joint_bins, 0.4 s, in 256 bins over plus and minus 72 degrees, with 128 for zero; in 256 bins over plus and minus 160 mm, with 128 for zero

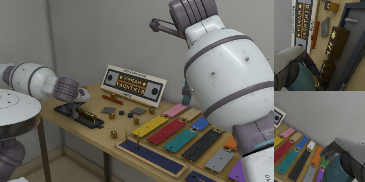R joints 163 62 -62 109 -88 110 -133, 650 -321 286, 0 0 -100, 100 0 0, 119, tips 21 -14 152, 30 130 154, 6 130 155. L joints 162 57 -100 136 53 -114 49, 678 317 28, 4 74 -67, -100 2 -4, 11, tips 22 -36 154, 23 -78 154, 9 -56 79. Torso joints 79. Base. Camera 24 -616 562, 71 59 -38, 64 -77 1

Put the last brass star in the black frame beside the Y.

128 128 128 128 128 128 128 255 128 128 128 128 128 128 128 128 128 129 128 130 127 130 127 126 38 127 134 127 127 124 128 128 128 130 128 128 128 128
